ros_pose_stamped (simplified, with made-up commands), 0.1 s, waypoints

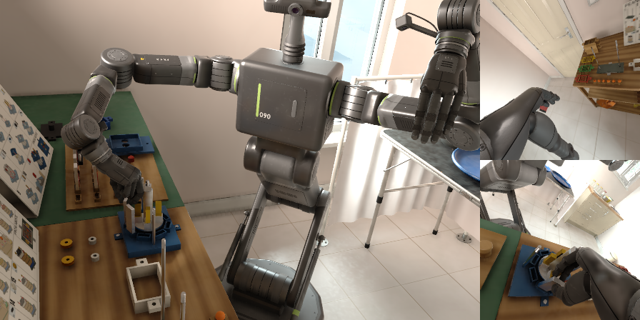R 480 -268 107, 0 1 -100, -35 94 1, 9, tips 15 32 124, 24 58 125, 6 55 124, -10 43 56, -22 42 51. L 420 396 477, 0 0 -100, -100 0 0, 96, tips 15 12 123, 21 -106 124, 4 -106 125, -13 -107 122, -28 -104 102. Base. Camera 1345 381 816, -82 -32 -47, -40 91 8
right_pose: {position: {x: 0.4799, y: -0.2681, z: 0.1071}, orientation: {x: 0.176, y: -0.984, z: -0.006, w: 0.000}}
right_gripper: {position: 0.0093}
right_thumb: {thumb_x: 0.0145, thumb_y: 0.0325, thumb_z: 0.1241}
right_index: {index_x: 0.0244, index_y: 0.0582, index_z: 0.1250}
right_middle: {middle_x: 0.0055, middle_y: 0.0554, middle_z: 0.1236}
right_ring: {ring_x: -0.0099, ring_y: 0.0428, ring_z: 0.0559}
right_little: {little_x: -0.0221, little_y: 0.0420, little_z: 0.0510}
left_pose: {position: {x: 0.4204, y: 0.3955, z: 0.4773}, orientation: {x: -0.707, y: 0.707, z: 0.001, w: 0.000}}
left_gripper: {position: 0.0960}
left_thumb: {thumb_x: 0.0150, thumb_y: 0.0120, thumb_z: 0.1231}
left_index: {index_x: 0.0211, index_y: -0.1057, index_z: 0.1242}
left_middle: {middle_x: 0.0040, middle_y: -0.1062, middle_z: 0.1253}
left_ring: {ring_x: -0.0125, ring_y: -0.1069, ring_z: 0.1215}
left_little: {little_x: -0.0281, little_y: -0.1044, little_z: 0.1022}
base: {forward: 0.0000, left: 0.0000, turn_left: 0.000}

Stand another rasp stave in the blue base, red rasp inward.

right_pose: {position: {x: 0.4775, y: -0.2672, z: 0.1041}, orientation: {x: 0.181, y: -0.984, z: -0.005, w: 0.000}}
right_gripper: {position: 0.0150}
right_thumb: {thumb_x: 0.0145, thumb_y: 0.0317, thumb_z: 0.1233}
right_index: {index_x: 0.0243, index_y: 0.0606, index_z: 0.1250}
right_middle: {middle_x: 0.0064, middle_y: 0.0634, middle_z: 0.1249}
right_ring: {ring_x: -0.0100, ring_y: 0.0430, ring_z: 0.0558}
right_little: {little_x: -0.0217, little_y: 0.0421, little_z: 0.0510}
left_pose: {position: {x: 0.4206, y: 0.3963, z: 0.4773}, orientation: {x: -0.707, y: 0.707, z: 0.000, w: -0.001}}
base: {forward: -0.0003, left: 0.0001, turn_left: 0.000}
